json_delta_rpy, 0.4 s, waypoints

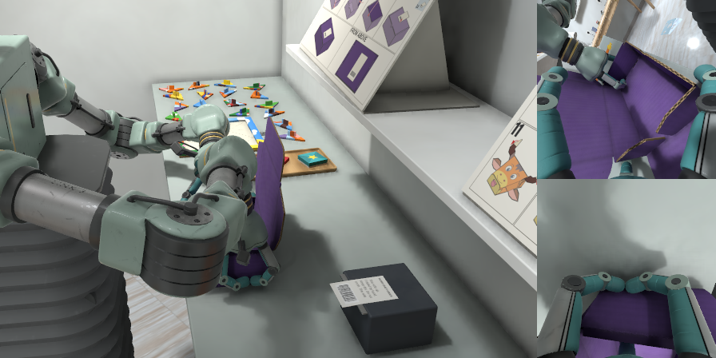R 469 -117 764, 14 -2 -99, -84 52 -13, 9, tips 0 -12 131, 9 3 128, -14 9 131. L 430 59 837, 2 -94 -34, -87 16 -47, 142, tips 0 98 136, 79 -45 141, -95 -55 130. Base. Camera 381 -949 1386, 13 89 -44, 99 -14 1

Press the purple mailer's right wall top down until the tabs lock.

{"right": {"position": {"x": -0.3, "y": -0.1, "z": -1.3}, "rotation": {"roll": 0.0, "pitch": 0.1, "yaw": 0.0}, "grip": 0.00, "thumb": {"thumb_x": 0.0, "thumb_y": 0.3, "thumb_z": -0.2}, "index": {"index_x": -3.5, "index_y": 1.3, "index_z": -0.7}, "middle": {"middle_x": 4.2, "middle_y": -1.6, "middle_z": -1.1}}, "left": {"position": {"x": -0.3, "y": 3.9, "z": 8.9}, "thumb": {"thumb_x": 0.0, "thumb_y": -7.1, "thumb_z": 3.4}, "index": {"index_x": -8.1, "index_y": 4.9, "index_z": 4.4}, "middle": {"middle_x": 5.7, "middle_y": 3.3, "middle_z": 4.4}}}
